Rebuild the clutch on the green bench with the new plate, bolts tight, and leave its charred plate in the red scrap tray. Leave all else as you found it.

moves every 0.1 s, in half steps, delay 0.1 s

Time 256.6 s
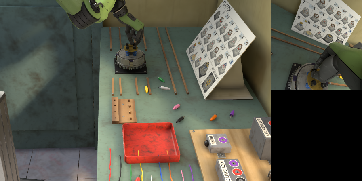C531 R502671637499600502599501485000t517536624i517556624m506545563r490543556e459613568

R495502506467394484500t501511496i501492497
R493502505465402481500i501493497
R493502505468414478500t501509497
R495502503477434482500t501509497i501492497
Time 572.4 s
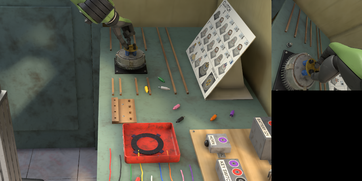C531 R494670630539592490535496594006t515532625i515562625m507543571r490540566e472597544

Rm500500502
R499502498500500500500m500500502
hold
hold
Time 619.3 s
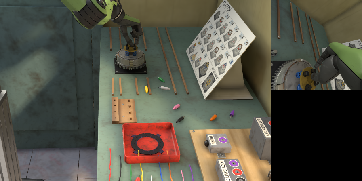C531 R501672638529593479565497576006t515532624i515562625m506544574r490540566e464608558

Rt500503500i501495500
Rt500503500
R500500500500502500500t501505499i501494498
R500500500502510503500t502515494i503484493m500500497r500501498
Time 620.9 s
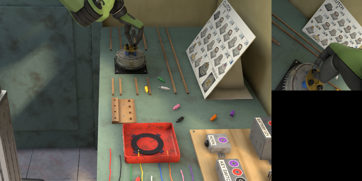C531 R502672638503599488600498502000t511537623i521554625m506544564r490542556e460611570

Rt510517494
R499500503500498500500t508512496i497485493
Rt503505499i503494498
R499498498t500500499i505499500
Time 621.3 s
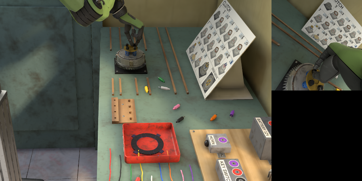C531 R502672638502599488600498502000t512536623i518555625m506545563r490543556e460611571

R498492501499496498500t500498500i503501500
R498486501499494498500t499497500i501502500
R495482496498490497500t500498500i501501499
R489484491495486496500t501499500i499503500m500499504r500499503
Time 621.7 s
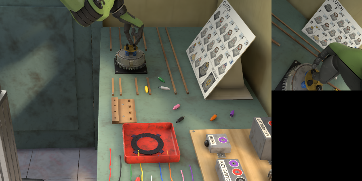C531 R502670638504599488600497504001t512534623i523556625m506545563r490543556e461611570

R483490483495484496500t502499500i497504500m500499506r500499505
R478496476496484498500t502499501i494504501m500500506r500499505
R476500473494484499500m500500506r500499506
R476500475494486499500t501499501i496502500m500499505r500499505
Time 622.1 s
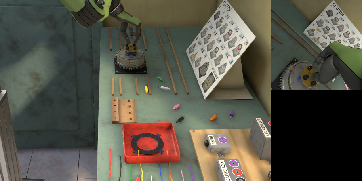C531 R498668634508599485599495516005t514532624i519561626m506544569r490542561e462610562

R479506480496486501500i497501500m500499504r500499504
R485514486497486502500
R493518493497488502500m500500501
R497518499499490503500m500500501
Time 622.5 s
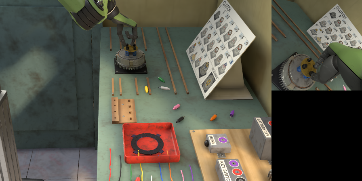C531 R495670630509598483596496526006t515531625i516562626m506543573r490540566e462609558

R498512501
hold
hold
hold
Rt500502499i500498499
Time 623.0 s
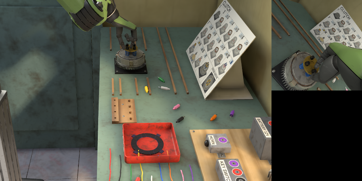C531 R494671630509598483596497529006t515531625i516562626m506543574r490540566e462610557

Rt501512497i501488497m500500499r500500499
Rt500504500i500496500m500501500r500500501
R500498500500502500500t500498501i500500501m500500501
R502498499503512501500t502512496i502489496m500500499r500500499
R502500499506526501500t503526488i505475487m500500497r500500497
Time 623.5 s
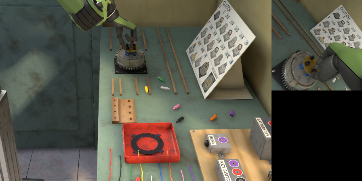C531 R494671630509598483596497529002t515534624i516559626m506544574r490540566e462610557

R502502499511542502500t504529486i506473485m500500497
R502500499513554501500t503528488i505474487m500500497r500500497
R501500497514560500500t505529487i505474487m500500497r500500497
R499500496516560499500m500500497
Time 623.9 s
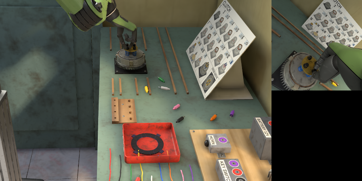C531 R495672630504599488600497502000t514536623i516556624m506544571r490540563e460611561

R499500496515556497500t507527488i505475487m500500497r500500497
R499502496512548496500t507524490i504477489m500500497
R499502496508530497500t508522491i504479490m500500497r500501497
Rt508521491i504480491m500500497
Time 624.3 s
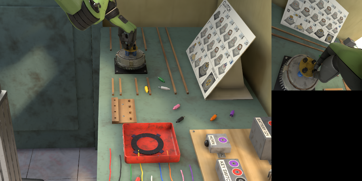C531 R494672630503600498593497463000t512537623i516556624m507544567r490540559e458613567

Rt508520492i504481492m500500497r500501498
Rr500501498
Rt505515495i502486495r500501499
R501500502t500505499i496494498m500500501r500500501
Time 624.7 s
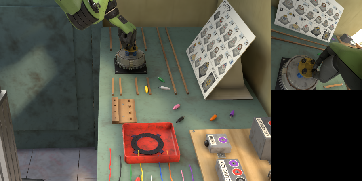C531 R494672629503600499590496457000t514537623i521556625m507544564r490542557e458614568

R502498503t499499500i495501499
R501494502497496499500t500498500i499502500r500499501
R500486500497492499500t501498500i499502500
R499482503497488499500i499501500
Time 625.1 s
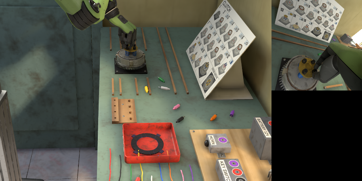C531 R494671630503600498591496458001t512535624i516558625m507544565r490542557e458613568

R498482508496484501500t500498500m500500502r500500501
R498490518497482502500t501498500i500502500r500499505
R500496524498484504500i500502500m500498504r500499506
R498500526501484504500m500498505r500499506
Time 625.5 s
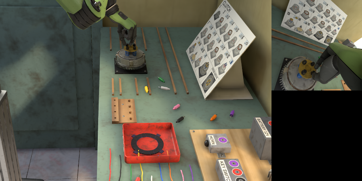C531 R494668631503600496595496468004t513533624i516560625m507544566r490541559e459612568

R498500526502482503500t501499501
R498504518501482502500i499501501r500500502
R499510513501484502500m500500502
R500518507499486503500r500500501
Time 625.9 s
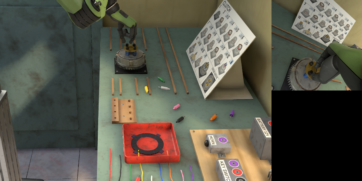C531 R494668636501600497598498480005t514532624i516562625m507542571r490540565e459613569

R499518503499490503500
R498512501m499501501
hold
Rm500501501
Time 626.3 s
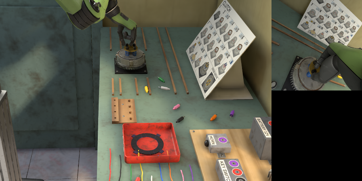C531 R494671637500600497599500487006t515532625i515562626m506542573r490540566e458613568

Ri500500499m500501501
Rt501505500i501494500m500501501
Rt501506498i501493498
Rt502518494i503482494m500500498r500501498
Rt503528487i505473486m500500497r500500497
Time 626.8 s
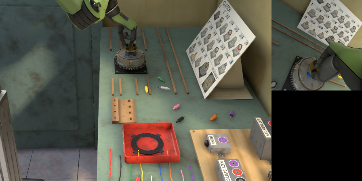C531 R494671637500600497599500487001t515534625i516558626m506544574r490540566e458613568

R500500500500502500500t502524490i504477490m500500497r500500497
R500498500503510501500t503527488i505475487m500500497r500500497
R500500500503522501500i504474487m500500497r500500497
R500500500504538502500t504526489i504476488m500500497r500500497
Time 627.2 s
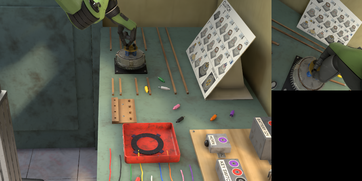C531 R494672637500600497599500484000t515537624i517556625m506544570r490540562e458613569

R499500498504550499500t505524490i504478490m500500497r500500497
R499500498504556499500t505522491i503480491m500500497r500501497
R499500498503556498500t506521492i504481492m500500497
R499500498502556496500t506519493i503483493m500500497r500501498
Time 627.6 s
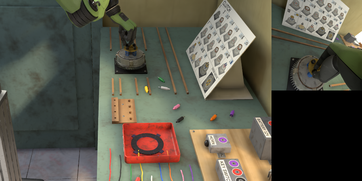C531 R494672637499600501589501453000t513537624i517556625m506544567r490541558e456614576

R499502498502556496500t506518493r500501498
R497502499501552494500t506517494i503485494m500501498
R498500501503546493500r500501499
R500500500501528494500t507516494
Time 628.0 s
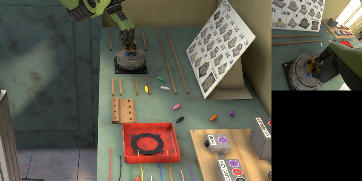C531 R494672637503600502564500423000t513537623i520556625m506544564r490542556e453613586

hold
hold
Rt507513496i500487495
R500498500500498500500t502504499i499496499
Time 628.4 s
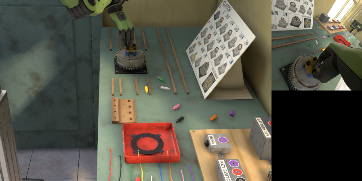C531 R494672637506600502554499416000t512537623i519556625m506545563r490543556e453613589

R500492500498494501500t500499500i500501500
R502486499498486501500t500498500i501502500
R505482497498478501500t500498500i501502500
R509484492498470501500m500500501
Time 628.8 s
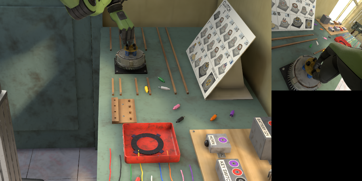C531 R494670637505600502558498418001t512535624i519557625m506545563r490543556e453613587

R517490486497466499500t502498500i498503500m500499505r500498505
R524496478496466498500m500500506r500499505
R526498477493466497500t502498501i497502500m500500506r500499505
R527500479490468500500t502499501m500500506r500499506
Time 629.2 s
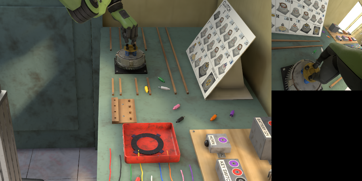C531 R497668634505600501575497434004t513533624i518560625m506544567r490541559e457613579

R520506484490468502500i499501500m500499504
R515512490488468504500t501500500i499501500m500499503
R508516494492474506500
R503516498493482505500m500500501r500500501
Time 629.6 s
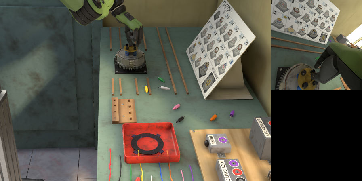C531 R502670630504600494589493456006t515532625i516562625m506543573r490540565e460611573

R500510500497490502500
hold
hold
hold
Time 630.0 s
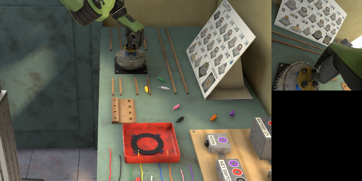C531 R502671630503600492592494461006t515532624i515562625m506543574r490540566e460612572

hold
Rt500504500i500496500
Rt500505500i500495500
Rt500505500i501495500
R500500500502502499500t501508497i501493497r500500499
R500500500505512497500t502515494i503486494m500500497r500500497
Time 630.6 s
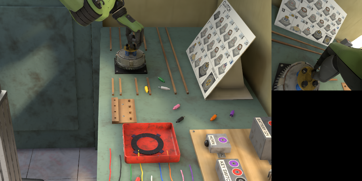C531 R502671630503600492592494461001t515535625i516558626m506543574r490540566e460612572

R499502498509526496500i502487495
R499500498516544491500t502519493i503484493m500500497r500500497
R496500498520558486500t503526488i504476488m500500497r500500497
R495502496520564484500t505527488m500500497
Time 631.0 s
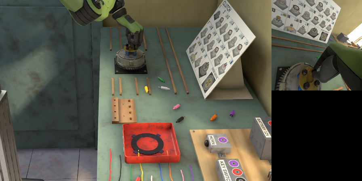C531 R502672630506600498584494445000t514536624i516557625m506544571r490540563e459612574

R496502498519564482500i504475487m500500497r500500497
R495500496517560483500t508526489m500500497
R493502497515552483500t510525489i504476488m500500497r500501497
R494500499509532489500t511524490i503477489m500500497
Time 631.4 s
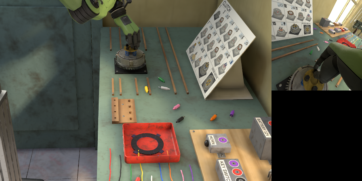C531 R502672630521598507547496412000t510538623i517556624m507544567r490540559e456613581

R496500498t511523490i503479490m500500497r500501498
Rt511522491i503479491m500501498r500501498
Rt511521492i502480491m500501498
Rt507516494i500483492m500501499
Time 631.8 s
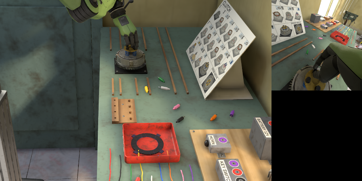C531 R501672630525597508538498408000t512538623i519556625m507544564r490542557e455613582

Rt502506499i500494498m500499500r500500501
R500498500498496501500t499500500i502501500m500499501
R500492500495482506500t499499499i502502500
R503486501488464511500t500499499i501502500
